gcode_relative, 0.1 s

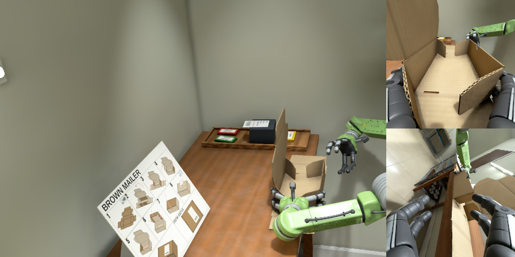R 419 -196 799, 26 95 -20, 45 6 89, 82, tips 18 -49 147, 18 50 146, -18 49 146, -18 -49 146. L 546 97 808, 2 -98 -21, -100 -2 0, 126, tips 18 86 137, 18 -84 141, -18 -82 140, -18 86 138. Base. Camera 374 1415 1638, 34 -86 -38, -94 -32 -12

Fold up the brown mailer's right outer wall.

T1 G91 G1 X-2.4 Y-0.1 Z-9.1 A0.4 B-4.3 C-0.1 S82.0
